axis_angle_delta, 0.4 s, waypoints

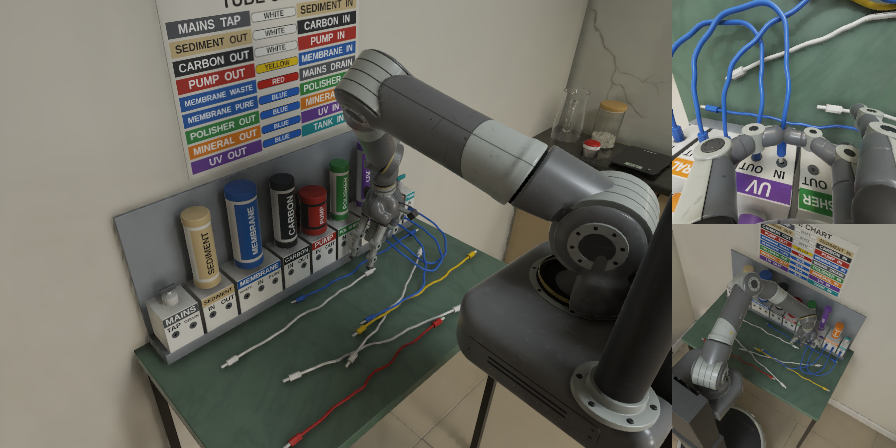R 641 -179 940, 9 -16 -98, -12 98 -17, 0, tips 0 -12 160, 30 95 176, 0 8 160, -30 95 176. Base. Camera -139 623 1715, 65 -53 -55, -63 -78 0

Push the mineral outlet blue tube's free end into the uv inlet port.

position: 0.3 0.1 -0.2; thumb: 0.0 1.8 -1.3; index: 0.0 0.0 0.0; middle: 0.0 -2.4 -1.7; ring: 0.0 0.0 0.0
base: 0.0 0.0 0.0
